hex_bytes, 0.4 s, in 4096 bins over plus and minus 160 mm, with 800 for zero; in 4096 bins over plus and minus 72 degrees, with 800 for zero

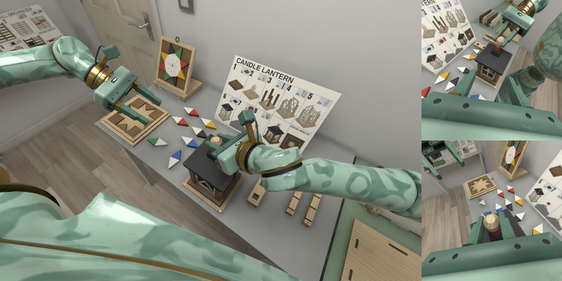R 13 385 276, -53 53 66, 78 -1 63, 30. L -165 338 345, 78 58 -23, -28 1 -96, 66. Base. Head 21 54. Camera 1447, 0 81 59, 100 0 0

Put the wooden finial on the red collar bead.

7F47FF80680080080078F8347D984082F802796833800800800800800
